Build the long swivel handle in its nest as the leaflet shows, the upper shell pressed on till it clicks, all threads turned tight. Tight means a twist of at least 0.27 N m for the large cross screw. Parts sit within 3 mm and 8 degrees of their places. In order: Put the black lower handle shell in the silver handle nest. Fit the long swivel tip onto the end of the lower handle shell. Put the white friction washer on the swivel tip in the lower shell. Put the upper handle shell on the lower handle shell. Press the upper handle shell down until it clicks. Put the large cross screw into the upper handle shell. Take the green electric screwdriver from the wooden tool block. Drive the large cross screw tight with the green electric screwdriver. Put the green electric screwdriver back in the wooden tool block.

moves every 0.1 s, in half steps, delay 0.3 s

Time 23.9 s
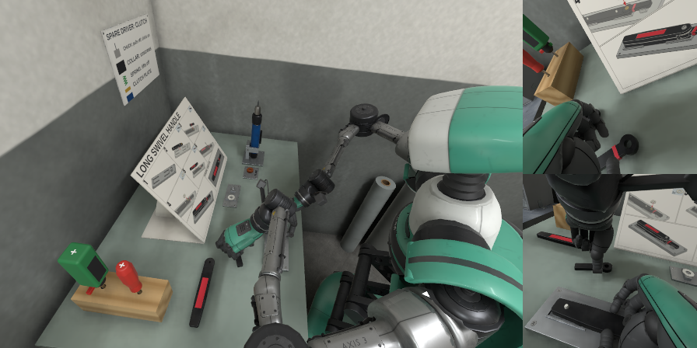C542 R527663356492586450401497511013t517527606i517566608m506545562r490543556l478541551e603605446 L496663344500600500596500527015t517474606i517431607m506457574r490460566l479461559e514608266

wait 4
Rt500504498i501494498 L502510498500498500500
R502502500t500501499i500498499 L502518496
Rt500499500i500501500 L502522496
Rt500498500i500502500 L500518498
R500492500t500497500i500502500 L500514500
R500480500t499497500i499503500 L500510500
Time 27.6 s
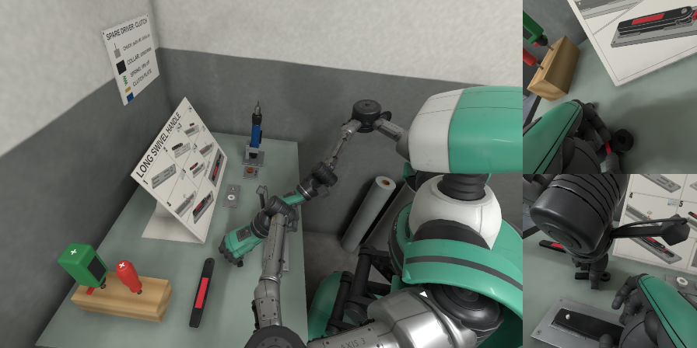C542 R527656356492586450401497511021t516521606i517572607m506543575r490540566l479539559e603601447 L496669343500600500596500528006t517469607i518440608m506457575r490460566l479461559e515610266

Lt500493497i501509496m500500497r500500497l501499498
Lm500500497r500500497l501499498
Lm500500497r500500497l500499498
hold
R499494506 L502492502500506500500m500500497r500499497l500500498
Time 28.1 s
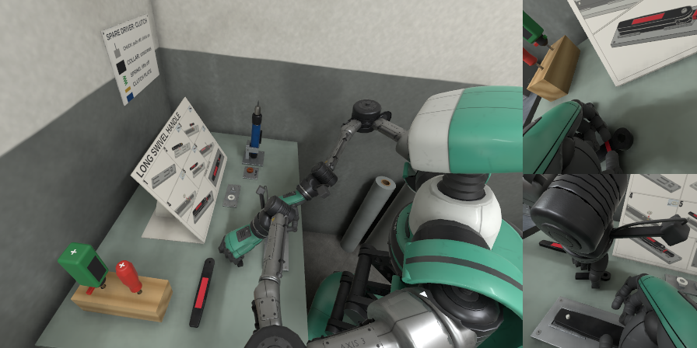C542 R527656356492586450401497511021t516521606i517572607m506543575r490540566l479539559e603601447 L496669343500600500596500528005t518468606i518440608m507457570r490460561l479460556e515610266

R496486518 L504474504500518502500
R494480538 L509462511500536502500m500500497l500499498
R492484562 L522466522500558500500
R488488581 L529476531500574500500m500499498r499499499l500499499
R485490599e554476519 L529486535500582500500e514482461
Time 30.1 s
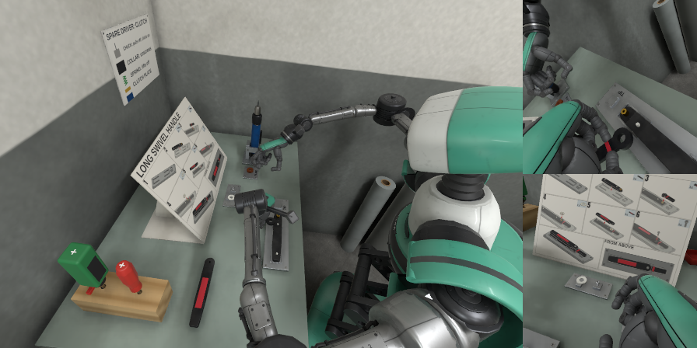C542 R517649416492586450401497510021t516521606i517572607m506543575r490540566l479539559e627596454 L517657368500600500451500413005t518468606i518440608m507455562r490457556l478458551e514605265

L527494533500582502500e495504600
L531494535500582502500t499494497e502500605
L533496537500582502500e510498609
L531502533500572502500e515498598
L522518522498550502500e515504570
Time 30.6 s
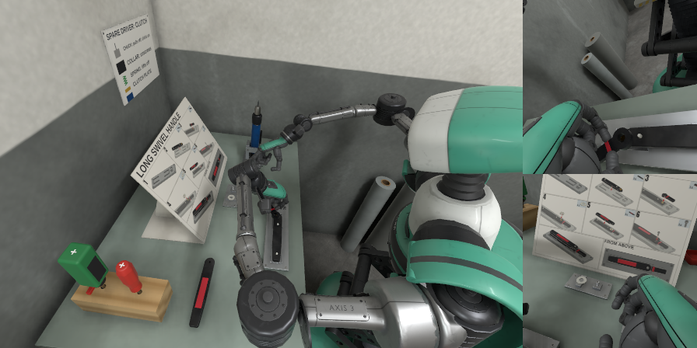C542 R517649416492586450401497510021t516521606i517572607m506543575r490540566l479539559e627596454 L524656375500600501407500464005t518468606i518440608m507455562r490457556l478458551e511606285

L511522513500528500500
L504512504500512500500
hold
hold
hold
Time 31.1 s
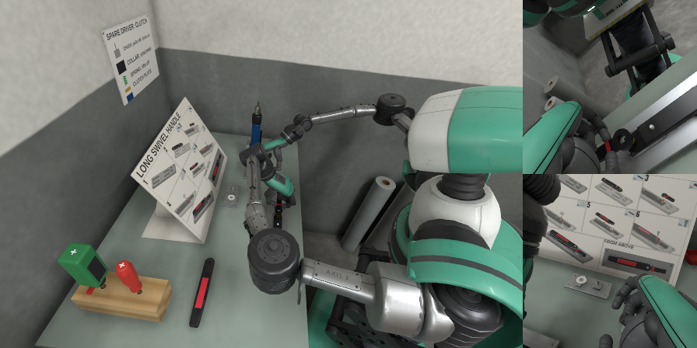C542 R517649416492586450401497510021t516521606i517572607m506543575r490540566l479539559e627596454 L529659382500600501401500512005t517468606i518440608m507455562r490457556l478458551e515607307

L499508494498494500500
L497514490496490500500
L499514492
L500508498
L500504500
L500502500
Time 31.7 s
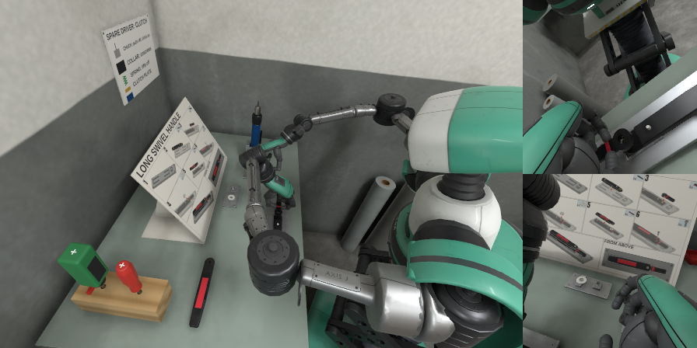C542 R517649416492586450401497510021t516521606i517572607m506543575r490540566l479539559e627596454 L529661380500600499400500508005t517468606i518440608m507455562r490457556l478458551e514608305

hold
hold
hold
L504500502500500498500
L506502503
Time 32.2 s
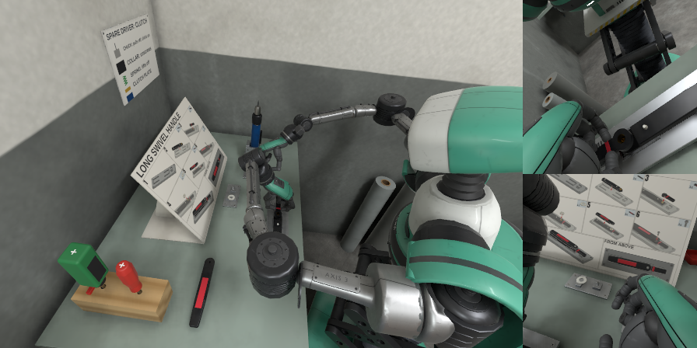C542 R517649416492586450401497510021t516521606i517572607m506543575r490540566l479539559e627596454 L529662380500600499400500508005t517468606i518440608m507455562r490457556l478458551e515609305

L504504502
L504504502
hold
L502502500
L500502498
L500504498
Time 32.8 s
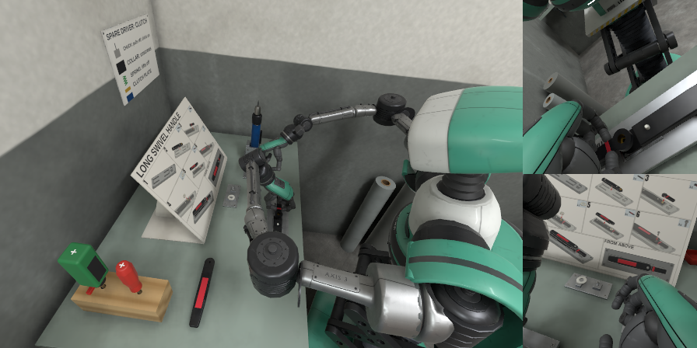C542 R517649416492586450401497510021t516521606i517572607m506543575r490540566l479539559e627596454 L530663381501600499400501508005t517468606i518440608m507455562r490457556l478458551e515609306

L500504500
L500506500t499494497i502510495
L500506500
L500506498
L500506500
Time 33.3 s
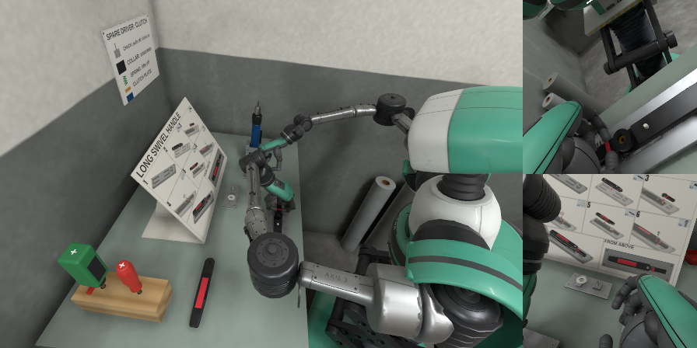C542 R517649416492586450401497510021t516521606i517572607m506543575r490540566l479539559e627596454 L530664381501600499400501508005t517468606i518440608m507455562r490457556l478458551e515610306

L500506500
hold
L500498500
hold
hold
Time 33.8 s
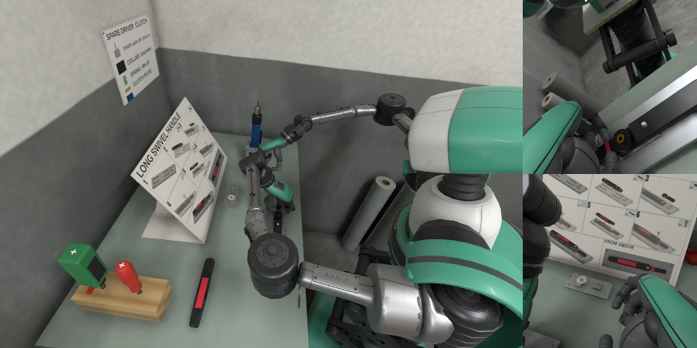C542 R517649416492586450401497510021t516521606i517572607m506543575r490540566l479539559e627596454 L530665381501600499400501508005t517468607i518440608m507455562r490457556l478458551e515611306

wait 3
Lt500496498i501506497
Lt500499500i500501500
Lt500501500i500499500
Lt500502500i500498500
Lt500503500i500498499
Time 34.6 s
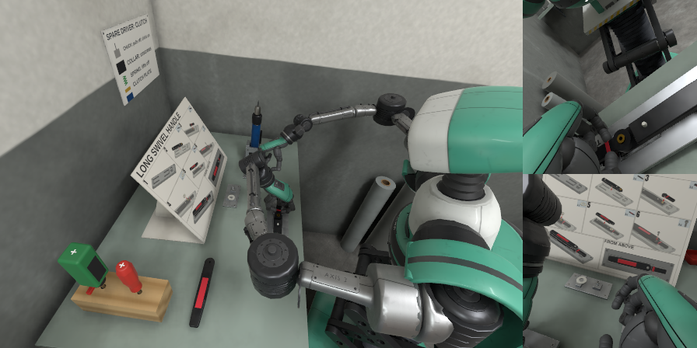C542 R517649416492586450401497510021t516521606i517572607m506543575r490540566l479539559e627596454 L530665381501600499400501508005t517468607i518440609m507455562r490457556l478458551e515611306

Lt500503500i500498500
Lt500505500i499494499m500501503r500502502l500501502
Lt500503500m500502507r500501504l500501503
Lm500502508r500503505l501502506
Lm500500506r500501506l501501504
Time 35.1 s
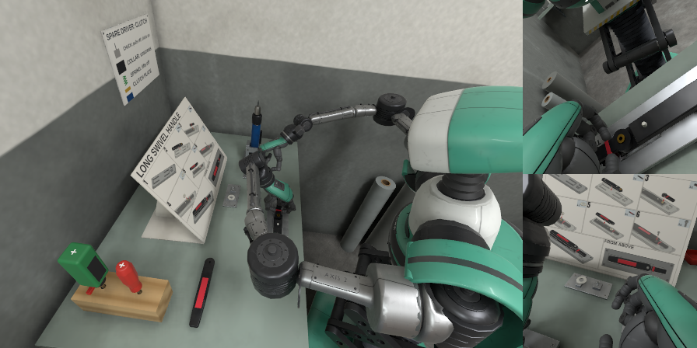C542 R517649416492586450401497510021t516521606i517572607m506543575r490540566l479539559e627596454 L530665381501600499400501508010t517471607i518437608m507455562r490457556l478458551e515611306

Lm500499505r500500504l500500503
Lr500499503l500500502
L500496498r500500502
L500488498r500500502l501500501
L500468500l501500501
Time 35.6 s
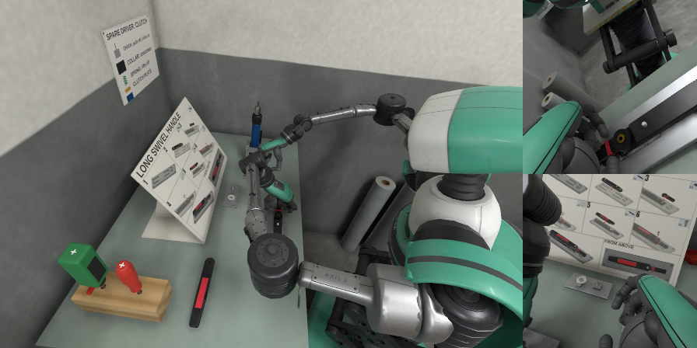C542 R517649416492586450401497510021t516521606i517572607m506543575r490540566l479539559e627596454 L530665381501600499400501508015t517474607i517432608m507456572r490460563l478460557e515611306

L502438500r500500501
L502430500l500501501
L502456498
hold
L500500500
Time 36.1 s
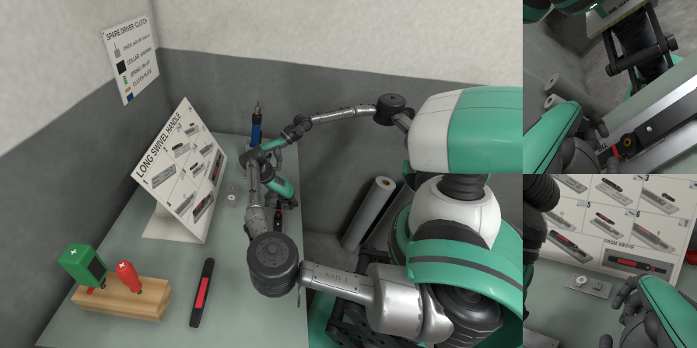C542 R517649416492586450401497510021t516521606i517572607m506543575r490540566l479539559e627596454 L530656381501600499400501508015t517474607i517432608m507456574r490459566l479460559e514607305

hold
Rt501504500i500496500 L498494496500492500500
Rt501505500i500495500 L491482485500470500500e488490457
L485474472500448500500e483486424
Rt500503499i500496499m500500499r500500499 L479476462500430498500e485490400
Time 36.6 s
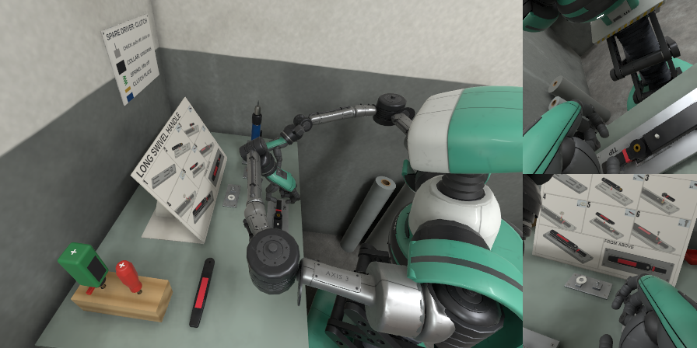C542 R517649416492586450401497510021t516521606i517572607m506543575r490540566l479539559e627596454 L530652381501600499400501508015t517474607i517432608m507456574r490460566l478461559e514606306

Rt500498500i500499500m500501500r500499500 L478480460502422498500e493494387
Rt500499500i500498500r500499500 L480484460502418498500e501492388
Rt500506498i501493497m500500498r500500498l500501499 L481486462500418498500e508488392
Rt500501500i500501500m500499500r500501500l500500501 L481486464500418500500
R494498495502500500500m500500501l500500501 L481486464500420500500
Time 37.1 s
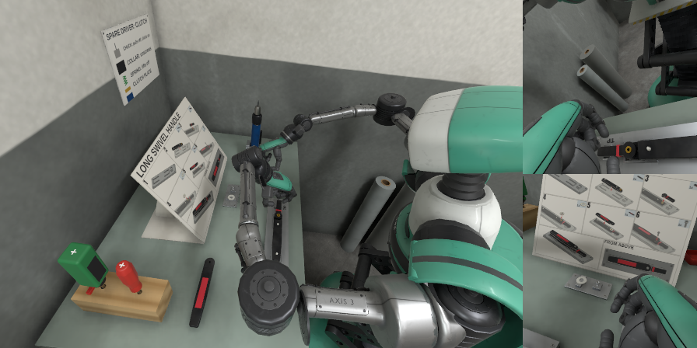C542 R517649416492586450401497510013t517526606i517566607m506543574r490540566l479539559e627596454 L526647374501600499409501459015t517474607i517432608m507456574r490460566l478461559e511604285

R481496486508500501500r500500501 L483486466500420498500
R464498473516500500500 L483488466500418498500
R446504457526500498500 L483488466500418498500
R429510445536500497500 L483488466500418498500e525480452
R416516434547500496500e379456444 L483488468500418500500e520480462
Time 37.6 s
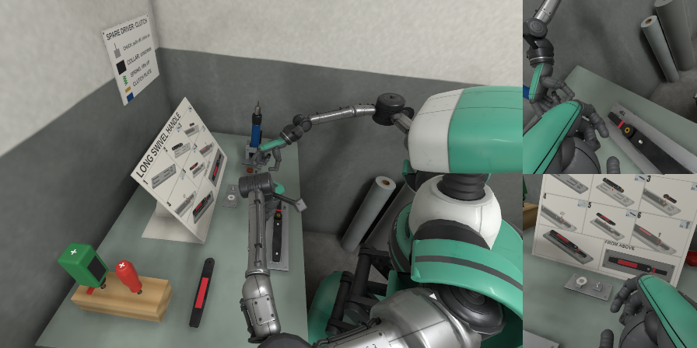C542 R515649414492587452401497510013t517527606i517567607m506543574r490540566l478539560e625595454 L521644364501600500462501408015t517474607i517432608m507456574r490460566l478461559e516600260

R412520431549500497500e374460428 L483488466498418500500e514486475
R420520436544500500500e389476421 L481486466500418498500e509490487
R438524450532500501500e416494432 L481486466500418500500e502490498
R466530473520500500500 L481486466498418500500e495486512
R487532491510502499500 L481488464498418500500
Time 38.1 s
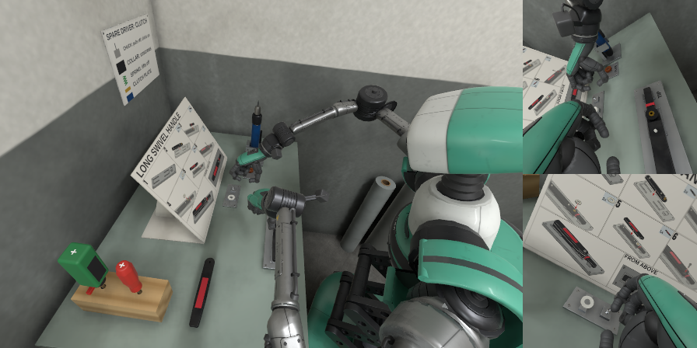C542 R496653401495599483400497508014t517526606i517567607m506544575r490540566l478539560e598587443 L516641355501600500536500407015t517474607i517432608m507456574r490460566l478461559e522596247

R496518500 L479484462498418500500
L480484460498422500500
L479486462498434500500
L485490468498452498500
L492494483498474498500
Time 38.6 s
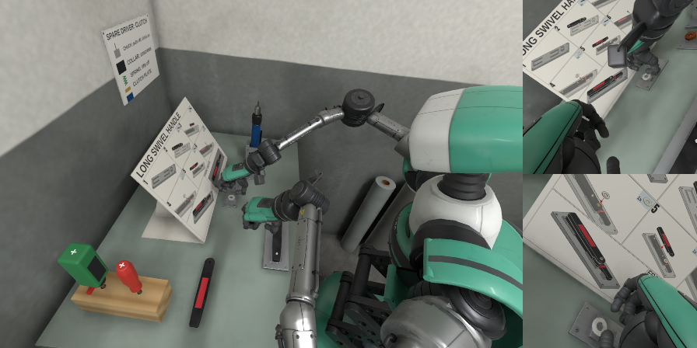C542 R488660395496600500400496508014t517526606i517567607m506544575r490540566l478539560e586587432 L510637345500600501593501463015t517474607i517432608m507456574r490460566l478461559e520593250

hold
hold
hold
R500512500
R500526500500502500500
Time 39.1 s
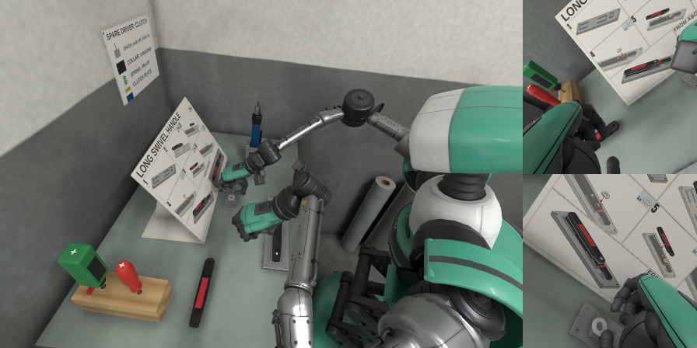C542 R488660395496600500400496508014t517526606i517567607m506544575r490540566l478539560e586587432 L507635339500600501600500492015t517474607i517432608m507456574r490460566l478461559e519592252

R502528500
R502522500
R500514500
R500510498
R500506498
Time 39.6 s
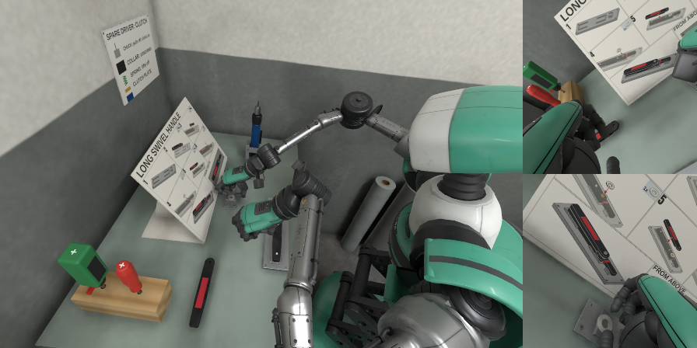C542 R488664395496600500400496509014t517526606i517567607m506544575r490540566l478539560e585589432 L507635339500600500600500492015t517474607i517432608m507456574r490460566l478461559e519592252

hold
Rt501500501
Rt501500502
Rt501502502i500498501
Rt501504501i500496501
Ri500495500
Rt501504500i501495500
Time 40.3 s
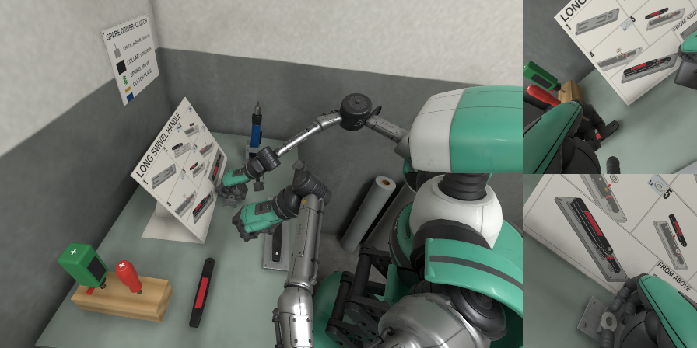C542 R488666395496600500400496509013t517527605i517567607m506544575r490540566l478539560e585591432 L507635339500600500600500492015t517474607i517432608m507456574r490460566l478461559e519592252

Ri501495500
Rt500499500i500498499
Rt500502499i500497498m500500497r500500498l501500498
Ri500497498r500500497
Rt501503499i501496498m500500497r500500497l501500497
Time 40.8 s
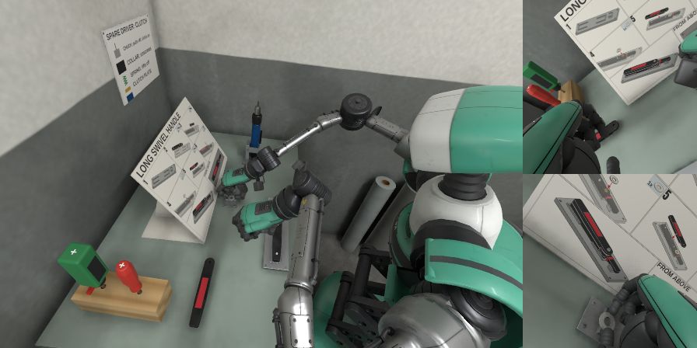C542 R488666395496600500401496509009t517529606i518563608m506544574r490540566l478539560e585591432 L507635339500600500600500492015t517474607i517432608m507456574r490460566l478461559e519592252

Ri501495498m500500497r500500497
Rm500500497r500500497l500500497
hold
Rm500500497r500500497l500501498
hold
Rt500502499m500500497r500501498l500501498 Lt501502504i500496506m499501505
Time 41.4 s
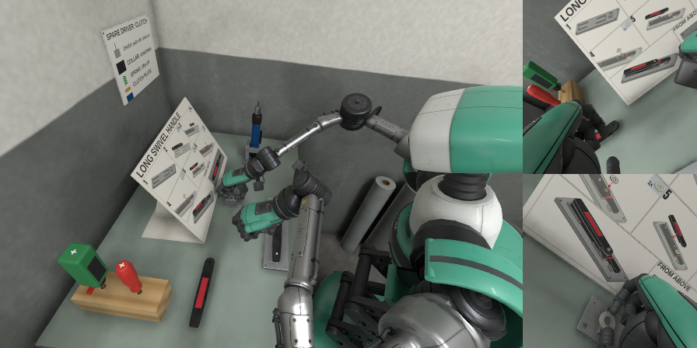C542 R488666395496600500400496509009t517530606i518563608m506544569r490540561l479539555e585591432 L507635339500600500600500492015t517474607i517432608m507456574r490460566l478461559e519592252

Lt501512513i500485515m499497522
Lt501526516i502472516m498475542
Rm500501499r499501499l500501499 Lt499532511i503472509m500451542
Lt499525503i506481501m500444525
Lt498512499i505492499m502465507
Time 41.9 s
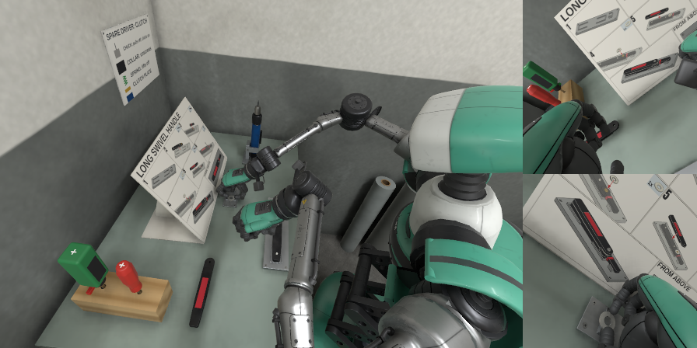C542 R488666395496600500400496509009t517530606i518563608m506544565r490541558l478540553e585591432 L507635339500600500600500492029t518482617i517420620m506456590r490460566l478461559e519592252

Lt498504499m501483500
Lm501494500
R500504500 L500498500t499497501i501503501m500504500
R500498500 L500482500t500492501i500509501m500512500
R502490498 L500460500t500489501i500512501m500512500e502478502
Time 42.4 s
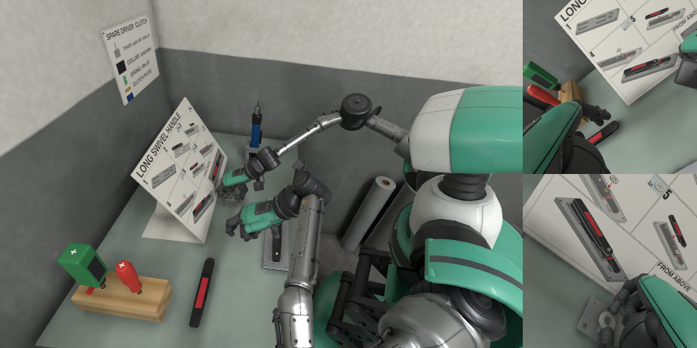C542 R488666395496600500400496509009t517530606i518563608m506545564r490541558l478541552e585591432 L507635339500600500600500492096t515512623i523395625m506396625r490460566l478461559e519592252

R511478495 L500436500t500488500i500510499m500512500
R523470490 L503418494t500489500i500509499m500512500
R544472482e523472516 L501412472t500488500i500511500m500512500
R565480472e532472523 L495422447t500487500i500513500m500512500
R586484462500498500500e538478528 L479470426t500489500i500512500m500510500
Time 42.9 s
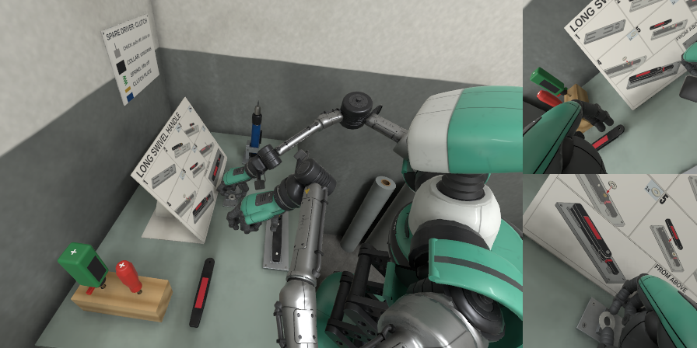C542 R490662394496600500400496509009t518530606i518563608m506545564r490541558l478541552e586588433 L507622339500600500600500492070t515497624i523411625m506413625r490460566l478461559e520587253

R597484455498498502500e543480530 L464522418t500491500i500505500m500505500
R601486453e540486526 L450564435498500500500t500498500i500504500m500503500
R601486453498498500500e536488521 L439584460t500497500
R590492460e529492517 L434594478t500497500m500502500
R573498467e519496512 L431596483t501487498i500507499m500507498r500500498l501499498
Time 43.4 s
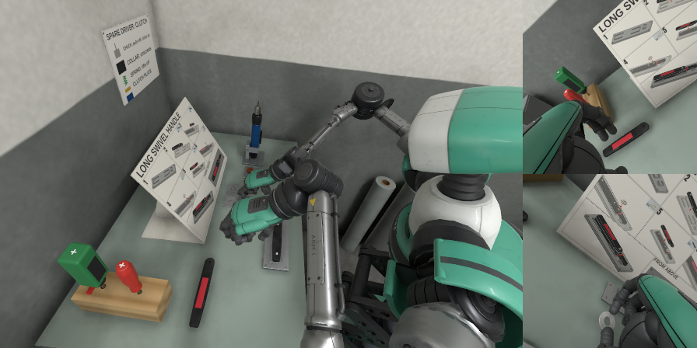C542 R510657385494600500401494508009t518530606i518563608m506545564r490541558l478541552e594583439 L501617323500600500600500492042t515482625i523425625m506426625r490460566l478461559e528589240

R548512478e508500505 L433596486t500497500i500502500m500501500r500501500l501500500
R523522488 L437596486t500502500i500499500m500498500r500500501l500500501
R508520497 L445586489
L457576492
L474558496
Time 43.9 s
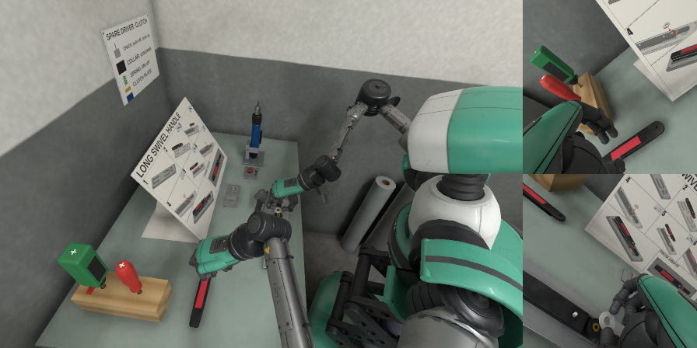C542 R529658376494600499400494507009t518530606i518563608m506545564r490541558l478541552e601582443 L482644317501600500600499492032t515476624i523429625m506429625r490460566l479461559e533597233

L490542499t500501500
L498522500
hold
hold
hold
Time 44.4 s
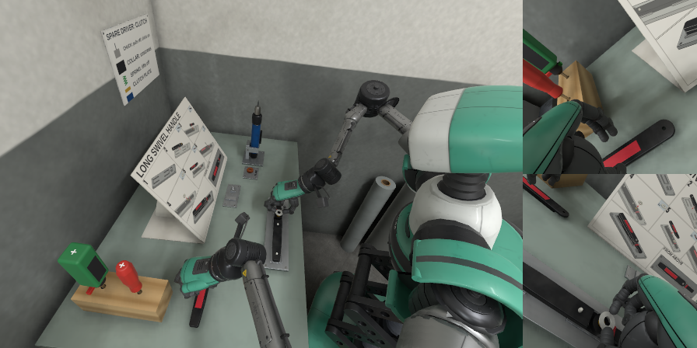C542 R529659377494600499400494507009t518530606i518563608m506545564r490541558l478541552e600583443 L476658315501600500600499492036t515479624i523428625m506427625r490460566l478461560e532600233

R502504496500500496500
R503508492501500492500
R501508494
R500508498
hold
hold
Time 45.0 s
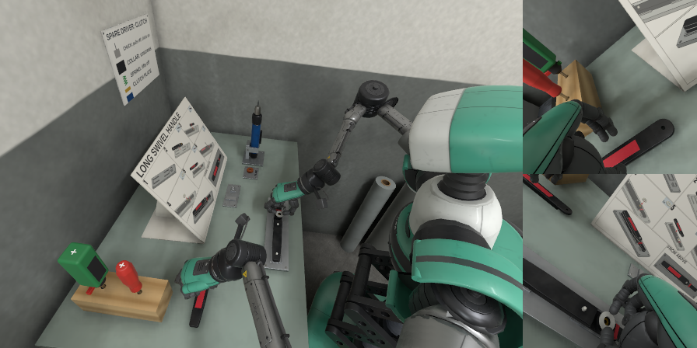C542 R529660376498600499400498507009t518530606i518563608m506545564r490541558l478541552e599583442 L476658315500600500600500492037t515479624i523428625m506427625r490460566l478461560e532600234

hold
R498500502
R498502504502500498500
R497504506
R498504504
R498506504
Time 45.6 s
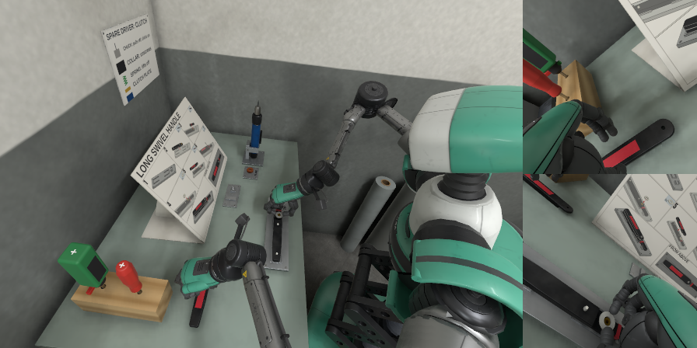C542 R529662376498600500400498507009t518530606i518563608m506545564r490541558l478541552e598583442 L476658315500600500600500492037t515479624i523428625m506427625r490460566l478461560e532600234

hold
R500500500
Rt499502498r500501500
hold
hold
hold
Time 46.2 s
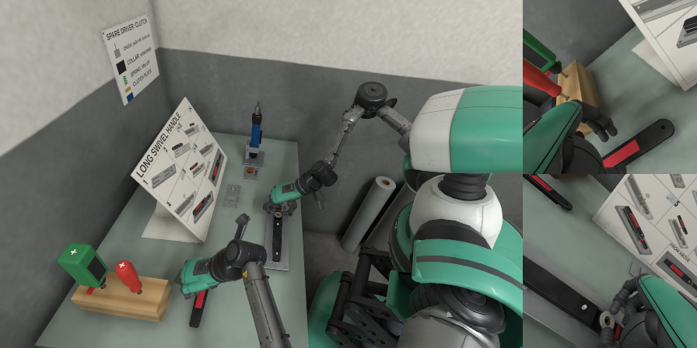C542 R529662377499600500400499507009t518530606i518563608m506545564r490541558l478541552e598584442 L476658315500600500600500492037t515479624i523428625m506427625r490460566l478461560e532600234

hold
R500488502
R500480502502500500500
R502484498506500501500
R503494494512500501500
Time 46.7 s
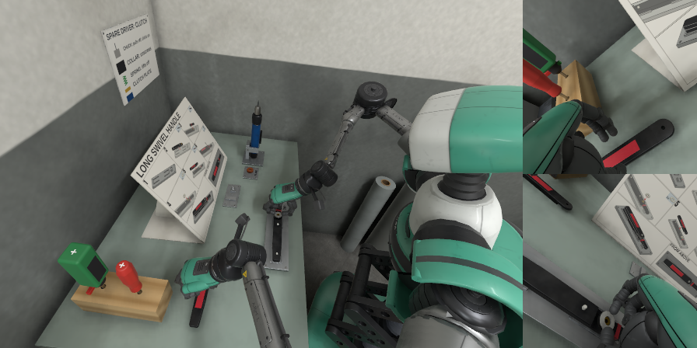C542 R529662377499600500400499507009t518530606i518563608m506545564r490542558l478541552e599583442 L476658315500600500600500492037t515479624i523428625m506427625r490460566l478461560e532600234

R503498494514500501500
R502500496514500503500
R502504498510500503500
R502510498
hold
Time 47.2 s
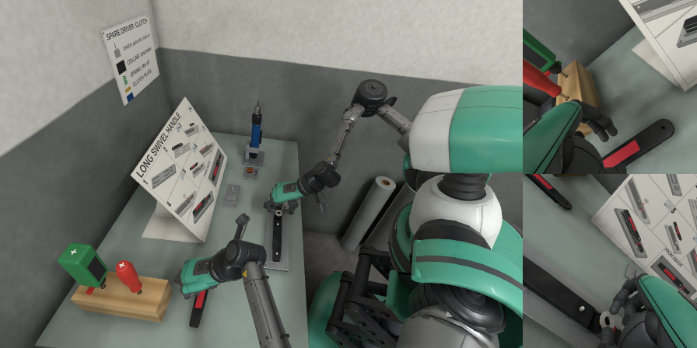C542 R529660376498600509400497507009t518530606i518563608m506545564r490542558l478541552e596581440 L476658315500600500600500492037t515479624i523428625m506427625r490460566l478461560e532600234

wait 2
R500500502
R500502502502502500500
R498504502
R498506502
R498506502
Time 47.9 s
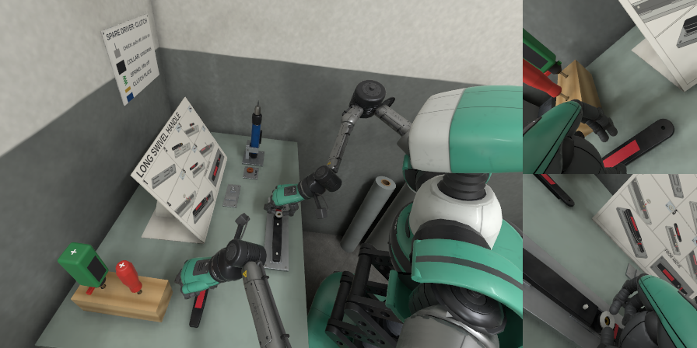C542 R529661376497599512400496507009t518530606i518563608m506545564r490542558l478541552e594582438 L476658315500600500600500492037t515479624i523428625m506427625r490460566l478461560e532600234

R498504502
R500504502
R500500500
R500498500
hold
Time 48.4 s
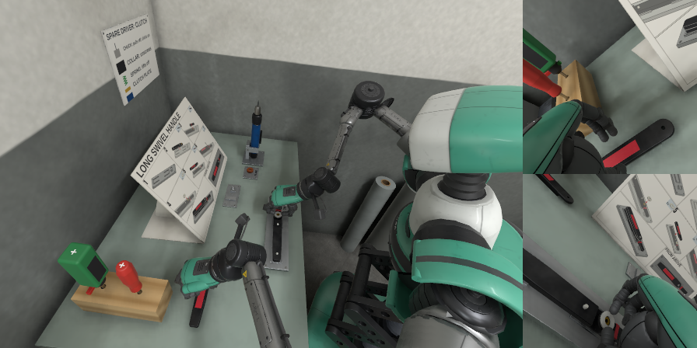C542 R528662377497599513400496508009t517530606i518563608m506545564r490542558l478541552e594582438 L476658315500600500600500492037t515479624i523428625m506427625r490460566l478461560e532600234

hold
hold
hold
Rt499501499
Rt499500500i501496499m500499501r500500501l501499501
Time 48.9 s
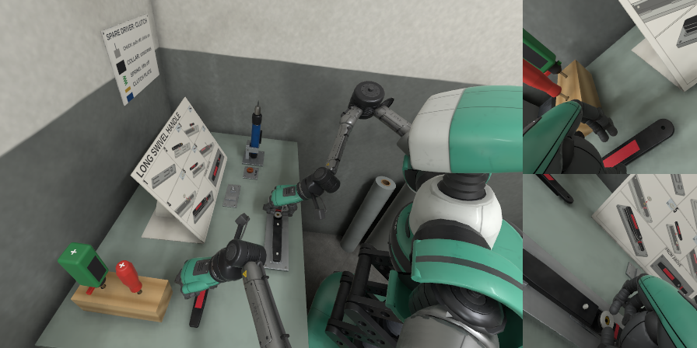C542 R528662377497599513400496508009t517530606i518563608m506545564r490542558l478541552e594582438 L476658315500600500600500492037t515479624i523428625m506427625r490460566l478461560e532600234

Rm500499502r500499502l501499502
R502500500t499501499m500499503
Rm500500502
R502500498502500498500
R502500498506500499500
R500500498508500499500
